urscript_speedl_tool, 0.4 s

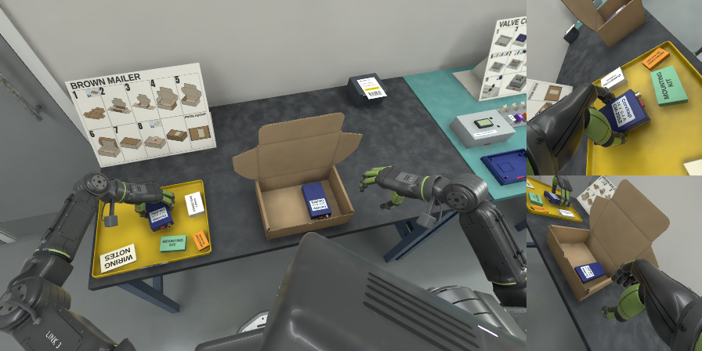R 296 689 376, -17 98 12, -69 -20 69, 56, tips 15 11 125, 21 82 126, 4 82 125, -13 82 121, -27 85 109. L -340 813 398, 0 100 -1, -90 -1 -44, 61, tips 15 -8 125, 24 -84 126, 6 -85 125, -9 -40 59, -21 -39 53. Base. Camera 848, -1 84 54, 100 1 0

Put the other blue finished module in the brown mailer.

speedl(in_tool([0.001, 0.000, -0.001, 0.00, 0.00, 0.00]), a=5) # right
rq_move(108) # right
set_thumb([0.000, 0.000, 0.000]) # right
set_index([0.000, 0.000, 0.000]) # right
set_middle([0.000, 0.000, 0.000]) # right
set_ring([0.000, 0.000, 0.000]) # right
set_little([0.000, 0.000, 0.000]) # right
speedl(in_tool([0.101, -0.114, -0.122, 0.00, 0.00, 0.17]), a=5) # left
rq_move(133) # left
set_thumb([0.000, 0.000, 0.000]) # left
set_index([0.000, 0.000, 0.000]) # left
set_middle([0.000, 0.000, 0.000]) # left
set_ring([-0.002, -0.004, -0.005]) # left
set_little([-0.001, -0.002, -0.003]) # left
set_base([0.000, 0.000, 0.000])
